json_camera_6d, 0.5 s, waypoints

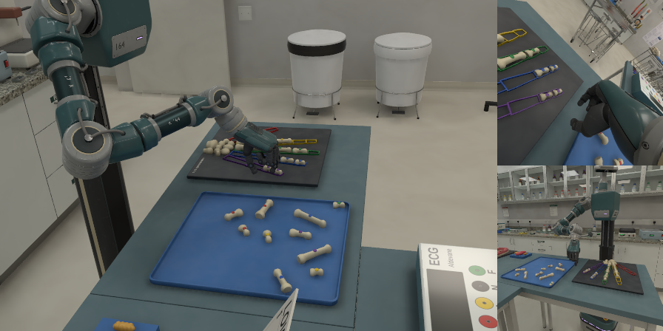R 38 8 1313, 7 87 48, 100 -4 -7, 18, tips 15 24 124, 15 70 125, 7 43 74, -10 40 66, -22 40 58. Base. Camera 687, -6 -88 -47
{"arm": {"position": [0.038, 0.008, 1.313], "rotation": [0.036, -0.483, 0.875, 0.997, -0.043, -0.065], "gripper": 0.018, "thumb": [0.015, 0.024, 0.124], "index": [0.015, 0.070, 0.125], "middle": [0.007, 0.043, 0.074], "ring": [-0.010, 0.040, 0.066], "little": [-0.022, 0.040, 0.058]}, "base": [0.000, 0.000, 0.000]}

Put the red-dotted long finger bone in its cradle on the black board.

{"arm": {"position": [-0.031, 0.075, 1.218], "rotation": [0.788, -0.337, 0.516, 0.613, 0.342, -0.712], "gripper": 0.018, "thumb": [0.015, 0.023, 0.124], "index": [0.015, 0.070, 0.125], "middle": [0.007, 0.044, 0.073], "ring": [-0.010, 0.040, 0.066], "little": [-0.022, 0.040, 0.059]}, "base": [0.000, -0.001, 0.000]}
